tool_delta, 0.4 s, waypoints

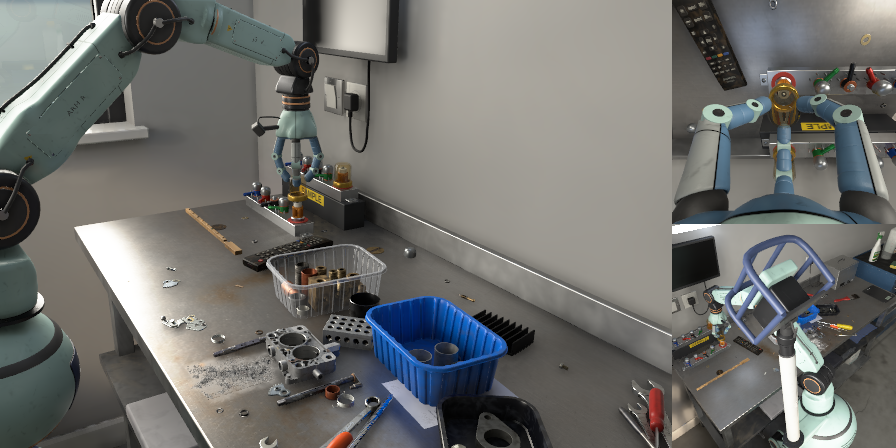R -82 362 1321, 0 100 1, -1 -1 100, 34, tips 0 -25 146, 22 12 146, -22 13 146. Base. Camera 488, 0 34 94, 100 -1 0

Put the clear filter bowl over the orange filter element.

R502499534500500500485t500506498i493496497m508496497
